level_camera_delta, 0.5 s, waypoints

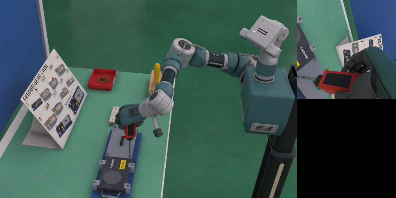R -46 996 1138, -6 85 53, -99 2 -14, 36, tips 15 17 125, 21 67 126, 4 69 125, -12 70 122, -27 69 109. Base. Camera 1236, 2 60 80, 100 -3 0

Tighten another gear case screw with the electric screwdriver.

R501504499500500500485t498534490i498481493m500490496r500495499l501498500 B500500500
